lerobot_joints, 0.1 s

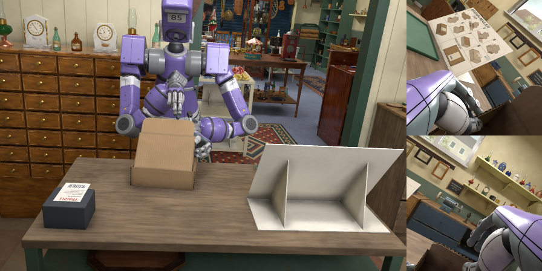R joints 55 4 -63 139 -42 -109 45, 421 22 232, 63 2 -78, 78 -9 62, 26, tips 15 27 124, 24 67 126, 6 67 125, -10 40 66. L joints 39 33 -60 122 -49 -80 169, 492 92 106, 89 -44 -13, -42 -90 10, 0, tips 14 -40 124, 23 -54 125, 6 -56 125, -10 -43 56. Torso joints 447. Base. Camera 1776 22 630, -94 7 -33, 5 100 7
{"right_j1.pos": 54.6, "right_j2.pos": 3.5, "right_j3.pos": -62.8, "right_j4.pos": 139.3, "right_j5.pos": -41.6, "right_j6.pos": -108.7, "right_j7.pos": 45.3, "right_grip.pos": 27, "right_thumb_x.pos": 14.7, "right_thumb_y.pos": 26.7, "right_thumb_z.pos": 124.0, "right_index_x.pos": 23.9, "right_index_y.pos": 67.1, "right_index_z.pos": 125.7, "right_middle_x.pos": 6.5, "right_middle_y.pos": 67.2, "right_middle_z.pos": 125.5, "right_ring_x.pos": -10.2, "right_ring_y.pos": 40.3, "right_ring_z.pos": 65.9, "left_j1.pos": 39.0, "left_j2.pos": 33.1, "left_j3.pos": -60.4, "left_j4.pos": 122.3, "left_j5.pos": -49.3, "left_j6.pos": -79.7, "left_j7.pos": 169.5, "left_grip.pos": 0, "left_thumb_x.pos": 14.4, "left_thumb_y.pos": -40.0, "left_thumb_z.pos": 123.8, "left_index_x.pos": 23.3, "left_index_y.pos": -54.0, "left_index_z.pos": 124.6, "left_middle_x.pos": 6.3, "left_middle_y.pos": -55.5, "left_middle_z.pos": 124.9, "left_ring_x.pos": -9.9, "left_ring_y.pos": -43.2, "left_ring_z.pos": 56.0, "t1.pos": 446.9, "forward.pos": 0.0, "left.pos": 0.0, "turn_left.pos": 0.0}

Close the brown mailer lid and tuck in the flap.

{"right_j1.pos": 57.6, "right_j2.pos": 3.4, "right_j3.pos": -61.5, "right_j4.pos": 137.8, "right_j5.pos": -37.7, "right_j6.pos": -109.4, "right_j7.pos": 42.2, "right_grip.pos": 27, "right_thumb_x.pos": 14.8, "right_thumb_y.pos": 27.0, "right_thumb_z.pos": 124.1, "right_index_x.pos": 23.9, "right_index_y.pos": 67.1, "right_index_z.pos": 125.7, "right_middle_x.pos": 6.5, "right_middle_y.pos": 67.2, "right_middle_z.pos": 125.6, "right_ring_x.pos": -10.2, "right_ring_y.pos": 40.4, "right_ring_z.pos": 65.7, "left_j1.pos": 39.0, "left_j2.pos": 33.2, "left_j3.pos": -60.4, "left_j4.pos": 122.4, "left_j5.pos": -49.3, "left_j6.pos": -79.6, "left_j7.pos": 169.6, "left_grip.pos": 0, "left_thumb_x.pos": 15.2, "left_thumb_y.pos": -53.1, "left_thumb_z.pos": 119.0, "left_index_x.pos": 21.9, "left_index_y.pos": -47.1, "left_index_z.pos": 121.7, "left_middle_x.pos": 5.5, "left_middle_y.pos": -46.7, "left_middle_z.pos": 121.2, "left_ring_x.pos": -9.9, "left_ring_y.pos": -43.3, "left_ring_z.pos": 56.1, "t1.pos": 446.7, "forward.pos": 0.0, "left.pos": 0.1, "turn_left.pos": 0.0}
